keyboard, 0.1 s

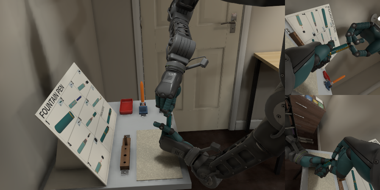R 64 399 655, -7 100 -5, -49 -8 -87, 0, tips 13 35 106, 19 57 109, 7 43 65, -10 42 58. L 59 459 708, -13 -31 94, 98 11 17, 0, tips 54 -100 78, 23 -46 56, 5 -44 52, -12 -42 47. Base. Camera 559, -2 44 90, 100 6 0

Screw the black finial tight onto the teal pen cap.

R> e2 middle 0 1 -1 ring 0 1 -1
